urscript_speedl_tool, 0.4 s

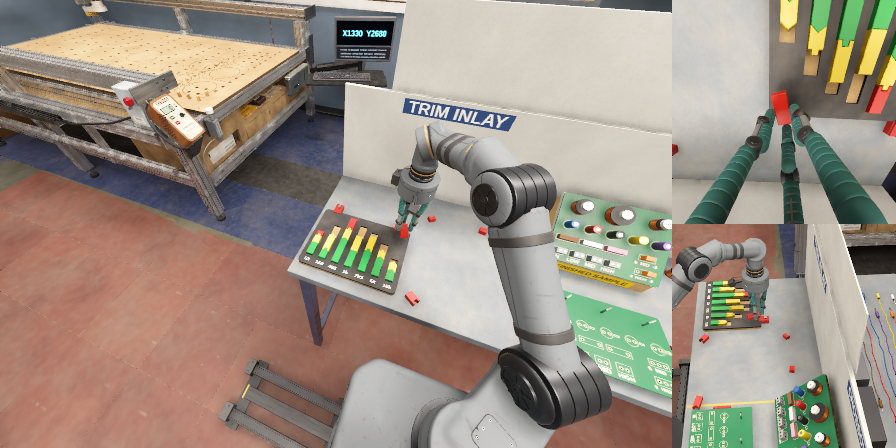R 219 615 514, -1 100 -1, -91 -1 -41, 27. Base. Camera 673, 0 77 64, 100 0 0

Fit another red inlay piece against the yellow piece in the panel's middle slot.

speedl(in_tool([-0.117, 0.182, 0.002, 0.02, 0.00, 0.45]), a=5)
rq_move(207)
set_base([0.000, 0.000, 0.000])
